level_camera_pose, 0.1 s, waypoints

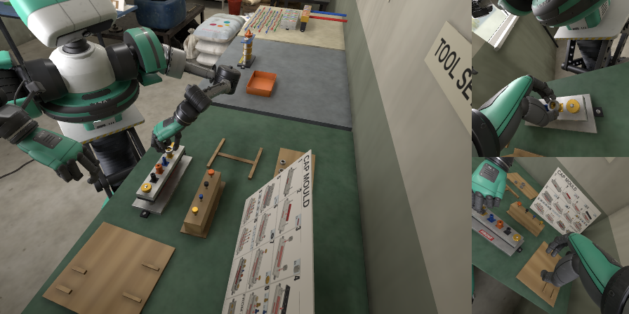R -344 467 408, 1 100 1, 99 0 -14, 39, tips 14 20 124, 24 74 125, 6 74 125, -10 40 66, -22 39 60. L -202 591 646, -3 100 1, 98 3 17, 20, tips 15 -28 124, 23 -63 125, 6 -64 126, -10 -43 56, -22 -42 51. Base. Camera 702, 3 70 72, 100 -4 0
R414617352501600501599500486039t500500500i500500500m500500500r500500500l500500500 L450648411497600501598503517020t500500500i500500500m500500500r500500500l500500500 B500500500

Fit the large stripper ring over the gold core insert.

Rt499500500i500501500r500501499 L450652411499600501598501518006t501489497i499505498m500506497l501501501
